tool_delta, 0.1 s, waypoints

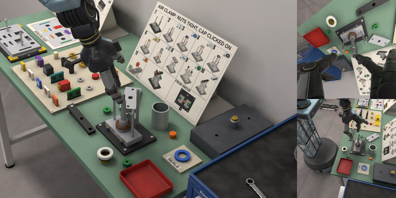R -65 770 1085, 38 93 5, -12 0 99, 55, tips 0 -40 175, 30 122 159, 0 38 178, -30 125 157. Base. Camera 981, 2 60 80, 100 -4 0

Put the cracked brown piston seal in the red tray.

R504522542510498523499t500499500i500502498m500500500r500499500 B500500500
